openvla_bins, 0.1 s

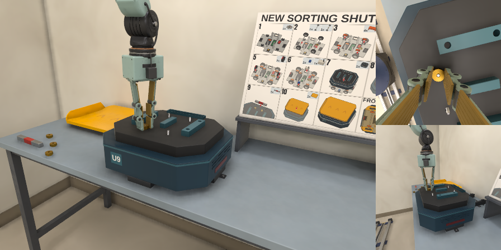R -158 -10 949, -3 94 34, 76 -20 62, 26. Base. Camera 510, 3 -94 -34

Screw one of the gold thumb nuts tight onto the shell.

128 128 128 127 156 138 19 128 128 128
